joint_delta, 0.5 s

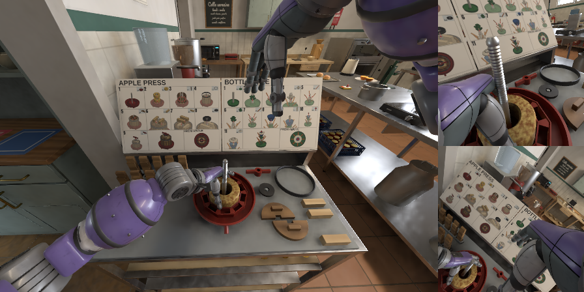R joints 120 47 -52 123 85 -115 69, 390 -155 421, 0 0 -100, 100 0 0, 96, tips 15 -12 123, 21 106 124, 4 106 125, -13 107 122. L joints 62 24 -63 109 41 -58 53, 430 -107 83, -16 -45 -88, -89 46 -7, 96, tips 2 10 122, 23 -119 118, 2 -108 123, -17 -106 121. Torso joints 492. Base. Head -12 38. Camera 137 -18 517, 77 -16 -61, -21 -98 0

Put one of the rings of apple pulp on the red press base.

L513499508512510480506500t505511495i499494495m501489493r502487494 B500500500 E500500
